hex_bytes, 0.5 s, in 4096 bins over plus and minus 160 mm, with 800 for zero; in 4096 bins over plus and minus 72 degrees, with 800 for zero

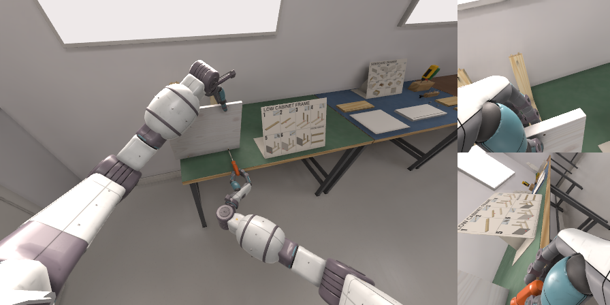R 47 722 544, -25 1 97, 96 16 24, 14, tips 18 40 153, 34 73 154, 9 75 154. L -24 429 735, 34 94 10, 27 1 -96, 12, tips 22 -45 152, 34 -77 154, 8 -78 154. Base. Head 2 46. Camera 1536, 0 72 70, 100 0 0

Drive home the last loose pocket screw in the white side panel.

7FC7E88057FB7EFC2FFF782882A7EE8008008007FA7DA7EA800800800800800800FFF800800800800800800800800800800800800800800
